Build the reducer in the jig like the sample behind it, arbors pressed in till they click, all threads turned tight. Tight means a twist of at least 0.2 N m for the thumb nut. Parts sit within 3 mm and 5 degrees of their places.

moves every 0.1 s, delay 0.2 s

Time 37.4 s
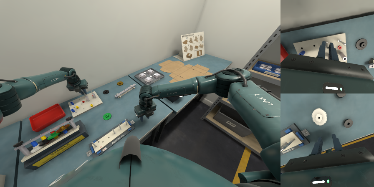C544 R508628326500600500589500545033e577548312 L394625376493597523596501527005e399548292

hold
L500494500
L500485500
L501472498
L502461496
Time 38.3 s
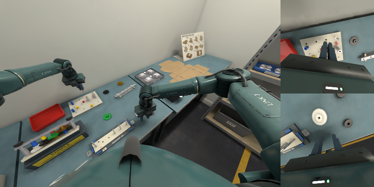C544 R508628326500600500589500545033e577548312 L397609372493597524596501526004e390537286

L534495457
L534497458
L535497458
L535497458
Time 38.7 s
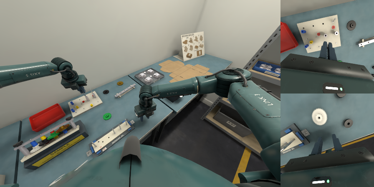C544 R508628326500600500589500545033e577548312 L411605356493597523597501526004e382532277

L534497457499501500500
L534497457
L534497458500501499500e499494496
L534497458e501493499
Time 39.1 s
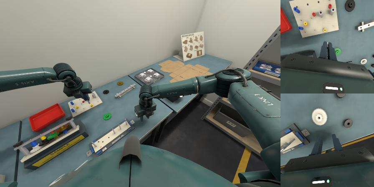C544 R508628326500600500589500545033e577548312 L425603338493597523597501525004e379530272

L534497458e503496503
L534497459499501500500
L534497459
L534498458
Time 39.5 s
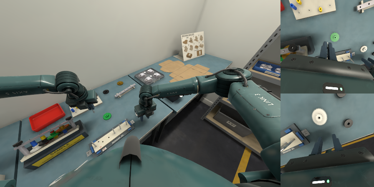C544 R508627326500600500589500545033e577548312 L439602321494597523597500524004e380528273

L533503459500501500500
L531511462
L523523472
L512537486
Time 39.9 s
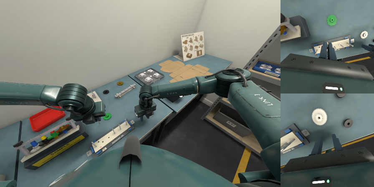C544 R508628326500600500589500545033e577548312 L453602303494597523597500523004e386529281

L503540497e508520510
L500531500e504516505
L500517501e500510502
L500507500e500504501
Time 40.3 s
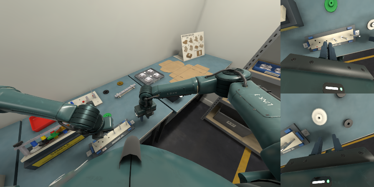C544 R508628326500600500589500545033e577548312 L458616298494597523597500523004e391537286

hold
hold
hold
L500503500
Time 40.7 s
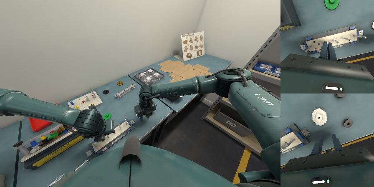C544 R508627326500600500589500545033e577548312 L458619298494597523597500523004e391538287

L501506500500501499500
L501507500500507499500
L501504501500513500500
L500503501500517500500
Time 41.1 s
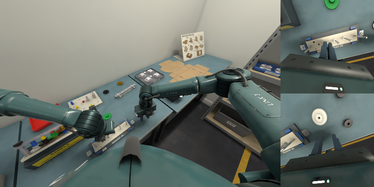C544 R508627326500600500589500545033e577548312 L458620298495597523598500521004e391539286

L500503500500517500500
L500503500500517500500
L501503500500516500500
L501505500500510500500
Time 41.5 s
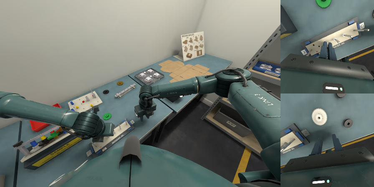C544 R508627326500600500589500545033e577548312 L458622298501597524600500498004e389538284

L500507500
L500508500
L500510500
L500511500
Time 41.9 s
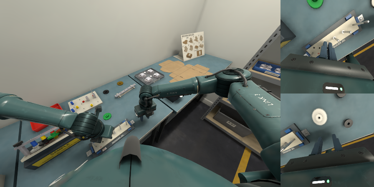C544 R508627326500600500589500545033e577548312 L458623298504597524599500486004e388538284

hold
L499506499
L499502499
L500499499
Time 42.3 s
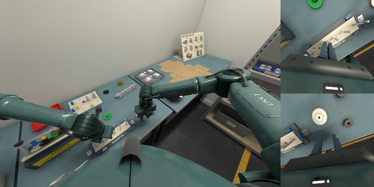C544 R508628326500600500589500545033e577548312 L458623299504597524599500486004e388538284

L500496499
hold
hold
L500499500
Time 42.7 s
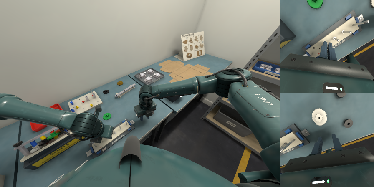C544 R508627326500600500589500545033e577548312 L458622298504597523599500486004e388538284

hold
hold
L500501500
L500503500500500500512
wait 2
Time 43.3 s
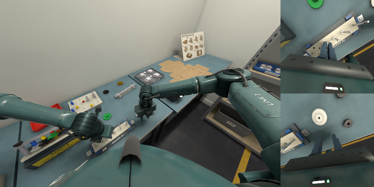C544 R508627326500600500589500545033e577548312 L458623298504597523599499486008e388538284

hold
L500498500
L500486500
L499472501e494481494
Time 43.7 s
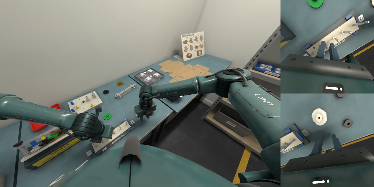C544 R508627326500600500589500545033e577548312 L458623298504597523599500486016e388538284

L495461508500498500500e491473489
L489459517501496500504e489471484
L481468531501496500500
L474481542501496500500
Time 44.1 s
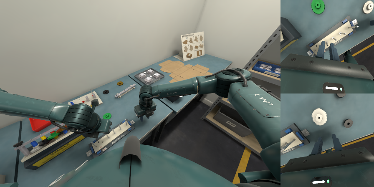C544 R508628326500600500589500545033e577548312 L456609301503597524599499489018e385529279

L470491549501496500500
L469494550501496500500
L469494549501495500500
L469494549502495500500
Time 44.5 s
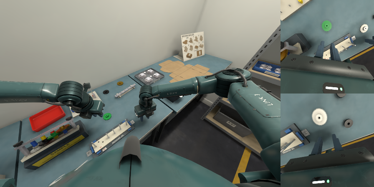C544 R508628326500600500589500545033e577548312 L445603320502597525600500494020e380526273

L469495550502495500500e503499504
L469495550501496500500e507498509
L470494550501496500500e509499512
L470494549502495501500e510501513
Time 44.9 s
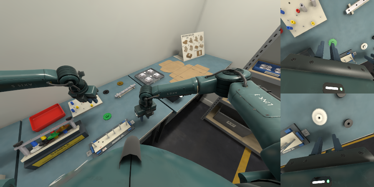C544 R508628326500600500589500545033e577548312 L431601341500596527600499501020e381526275

L469494549502495501500e513501516
L469494549502495500500
L470494550502496500500
L470496550502496500500
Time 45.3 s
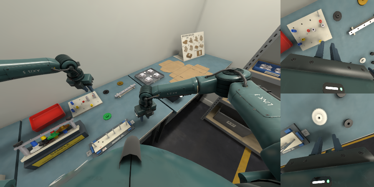C544 R508628326500600500589500545033e577548312 L418598362498596529600500508020e387527281

L471503549502495501500
L473513544502494501500
L483530528
L493544511501498500500
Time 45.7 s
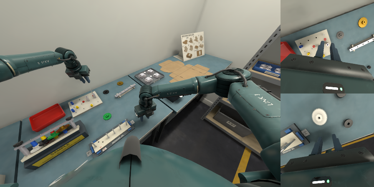C544 R508628326500600500589500545033e577548312 L406599381496595530599500515020e398533292

L499541501
L501529500
L500514500
hold
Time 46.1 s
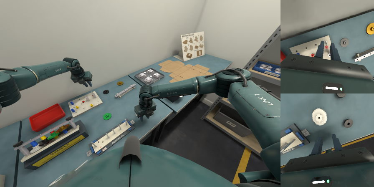C544 R508628326500600500589500545033e577548312 L404614384495595531599500516020e402542295

hold
hold
R503491510 L500495500
R507480521500501500500 L500491500
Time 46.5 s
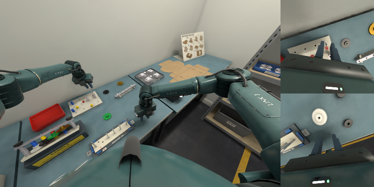C544 R508628326500600500589500545033e577548312 L404616384495595531599500516020e402543295

R511470532500503500500 L500492500
R513466537500503500500
R513463541500503500500
R514462541500502500500
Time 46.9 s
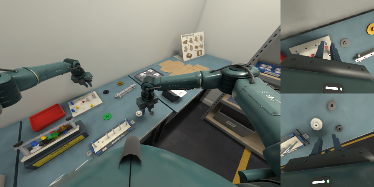C544 R512617337500600500591500542033e580543312 L404613384495595531599500516020e402541295

R514462541500502500500
R514462541500503500500
R513462541500503500500
R513463539501503500500
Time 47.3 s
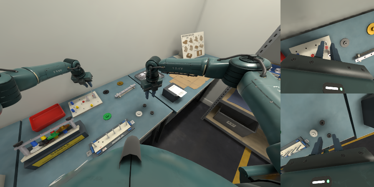C544 R518601354499600499592501539033e579536312 L404613384495595531599500516020e402541295

R511470532501502499500
R508478524500502499500
R504488513
hold
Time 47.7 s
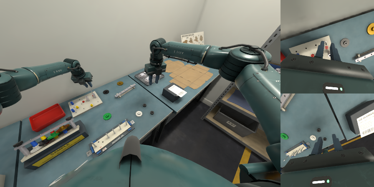C544 R523588368500600499593500536033e574531313 L404613384495595531599500516020e402541295

hold
hold
B502498500
B506491501
B511483502
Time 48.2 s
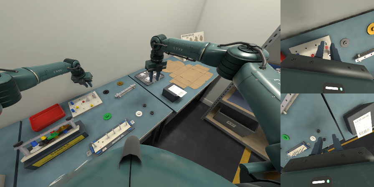C544 R523587369500600500593500535033e573531314 L404613384495595531599500516020e402541295

B516475502
B519472502
B520472502
L500500500 B517476502
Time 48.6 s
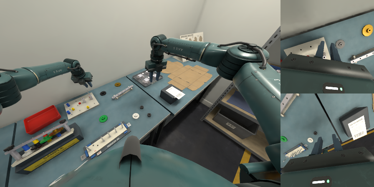C544 R523587369500600500594500535033e573531314 L404613384495595531599500516020e402541295

R499500500 B511483501
B505492500
hold
hold
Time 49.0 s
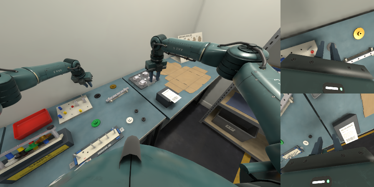C544 R523587369500600499594501535033e573531313 L404613384495595531599500516020e401541294

hold
hold
hold
L493494494498498500500
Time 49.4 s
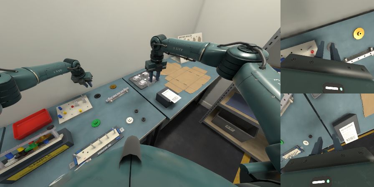C544 R523587369500600499593500535033e573531314 L404613384495595531599500516020e402541295

L485488488497496499500
L476481482495493499500
L472480478494492499500
L474486478492490498500
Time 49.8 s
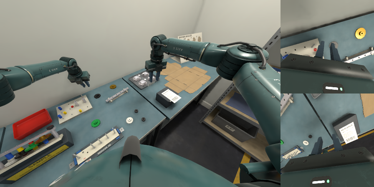C544 R523587369500600499593500535033e573531314 L399609380494596527598500522020e398538292

L479497481491489498500
L488513489494492498500
L496527496497496499500
L499528499
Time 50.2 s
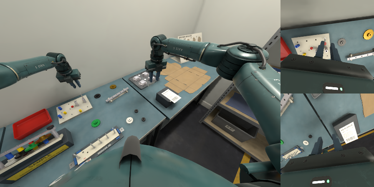C544 R523587369500600499594500535033e573531314 L390607372494598516594500535020e395537290

L500519501
L500509501
hold
L500500500
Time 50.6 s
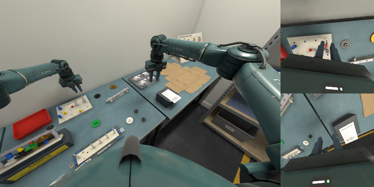C544 R523587369500600500594500535033e573531313 L390616372494599515593500536020e397542291

hold
R500499500 L499501500
R500495500 L499508500
R500491500 L499515500
L499519500
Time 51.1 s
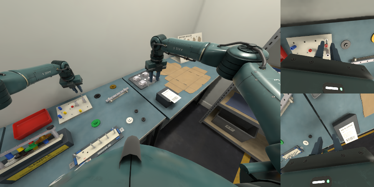C544 R523586369500600499594500535033e573531313 L390617372494599515593500536020e397543291

L500518500
R500500500 L500513500
L500507500
L500503500
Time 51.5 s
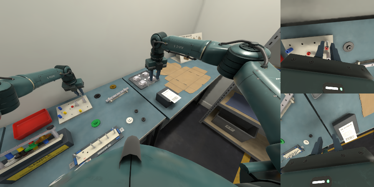C544 R523585369500600499593500535033e573530313 L389624372494599515593500536020e399547292

hold
hold
L500500500500500500480
hold
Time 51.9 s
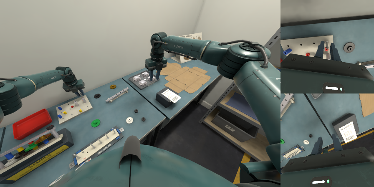C544 R523585369500600499593500535033e573530313 L389625372494599515593500536020e399547292

hold
hold
hold
hold
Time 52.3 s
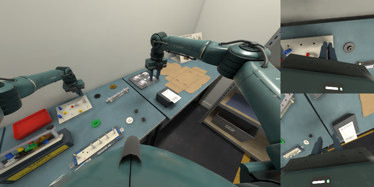C544 R523585369500600499593500535033e573530313 L389625372494599515593500536004e399547293

L500498500
L500489500
L500477499
L502465497500503500500
L506460492500506500500
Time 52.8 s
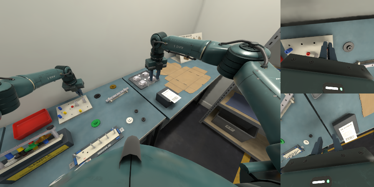C544 R523585369500600499593500535033e573530313 L390620372494599515593500536004e398545292

L516469480499509500500
L526483466499510500500e472477473
L533495458500511500500
L536499454500511500500
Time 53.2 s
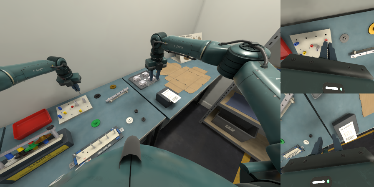C544 R523585369500600499593500535033e573530313 L396608364495599516597501525004e388535284

L536502454499511500500
L536502454499512499500
L537503454499512499500
L537503454499512500500
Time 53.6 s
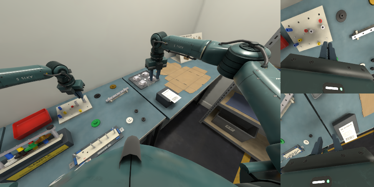C544 R523584369500600499593500535033e573530313 L411608345498599516600501509004e379531273

L537503454499512500500
L536503454500512500500e494499489
L536503454500512499500e496497492
L536502454499512499500
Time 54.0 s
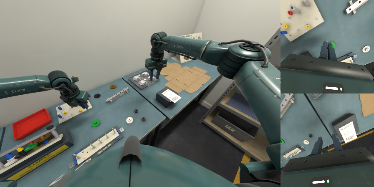C544 R523584369500600499593500535033e573530313 L426608326501599516600501492004e376531266

L536502454499512500500
L536503455499512500500
L531502462500510500500
L523501471500508500500
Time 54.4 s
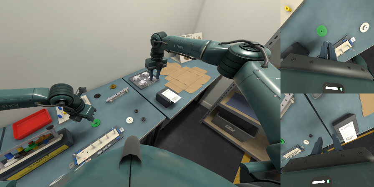C544 R523584369500600499593500535033e573530313 L441609307504599515597500475004e376531267

L514501483
L505501493499502500500
hold
hold
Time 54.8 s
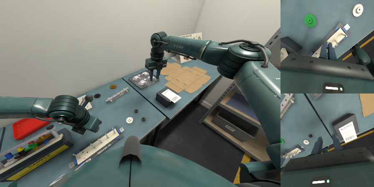C544 R523584369500600499593500535033e573530313 L448610299505599515595500467004e377532269

hold
hold
B499502500
B495507500
B490515500
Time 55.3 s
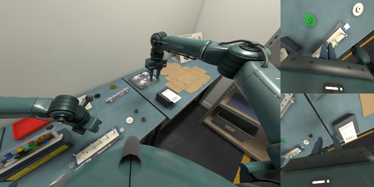C544 R523584369500600499593500535033e573530313 L448610299505599515594500467004e377532269

B484524500
B481529501
B480529501
B483526500
